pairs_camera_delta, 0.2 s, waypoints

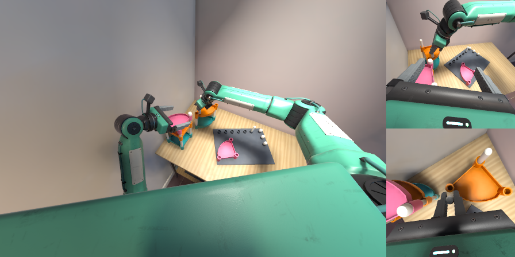R 41 -132 819, -27 25 93, 74 -57 36, 14. L -65 -55 563, 70 -23 68, 63 64 -43, 110. Base. Camera 1651, 0 -56 -83

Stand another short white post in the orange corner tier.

R: position x=-5 y=+0 z=+1 rotation rx=+0.1 ry=-0.5 rz=-0.6 grip=-14 | L: position x=+0 y=+0 z=+0 rotation rx=-0.1 ry=+0.0 rz=+0.0 | base forward=+0 left=+0 turn_left=+0.0
